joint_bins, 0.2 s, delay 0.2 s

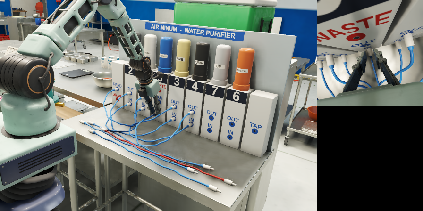R joints -9 47 -6 98 8 10 -1, 662 45 65, 42 0 -91, 0 -100 0, 26. Torso joints 439. Base. Camera -316 -682 563, 76 55 -36, 60 -80 5

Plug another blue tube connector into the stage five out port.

133 113 135 139 124 131 120 39 128 128 128 128
